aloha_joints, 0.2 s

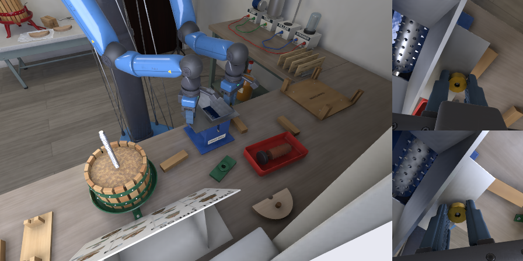R joints -24 20 84 0 -104 167, 516 -25 155, 0 0 -100, 60 -80 0, 26. L joints -7 20 83 0 -104 -166, 553 155 154, 0 0 -100, -11 99 0, 26. Torso joints 802. Base. Camera 965 -405 718, -50 46 -74, 66 75 2
[-0.128, 0.352, 1.457, -0.001, -1.807, -2.906, 0.28, -0.411, 0.353, 1.459, 0.001, -1.815, 2.909, 0.28, 0.802, 0.000, 0.000, 0.000]

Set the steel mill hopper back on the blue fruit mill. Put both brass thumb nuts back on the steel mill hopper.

[-0.128, 0.353, 1.446, -0.001, -1.798, -2.906, 0.44, -0.410, 0.351, 1.452, 0.001, -1.806, 2.908, 0.44, 0.802, 0.000, 0.000, 0.000]
